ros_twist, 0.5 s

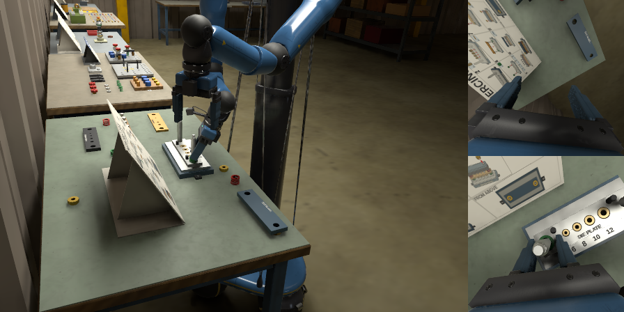R 357 -151 74, 20 -40 -89, -89 -45 0, 40. L 639 -3 326, 0 0 -100, 0 100 0, 94. Base. Camera 1475 422 691, -84 -32 -44, -38 93 5

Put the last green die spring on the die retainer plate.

right_twist: {linear: {x: 0.055, y: -0.116, z: 0.086}, angular: {x: 0.00, y: 0.00, z: 0.00}}
right_gripper: {position: 0.040}
left_twist: {linear: {x: 0.000, y: 0.000, z: 0.000}, angular: {x: 0.00, y: 0.00, z: 0.00}}
left_gripper: {position: 0.094}
cmd_vel: {linear: {x: 0.000, y: 0.000}, angular: {z: 0.000}}
